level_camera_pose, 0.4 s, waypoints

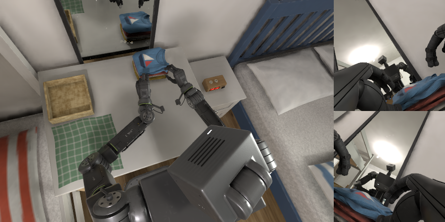R 129 849 579, -62 50 60, -20 -85 49, 29, tips 13 19 104, 20 60 105, 5 60 105, -8 34 55, -18 33 50. L 27 848 527, 0 50 87, 20 85 -49, 28, tips 13 -19 104, 20 -60 105, 5 -60 105, -8 -34 55, -18 -32 50. Base. Camera 1748, 14 91 39, 99 -15 0
R532712395438550560480415549029t500500500i500500500m500500500r500500500l500500500 L507712382500550587520585451028t500500500i500500500m500500500r500500500l500500500 B500500500

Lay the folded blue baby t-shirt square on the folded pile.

R538705397450576542460437566029t500499500 L501706381505577564518562424029l501500500
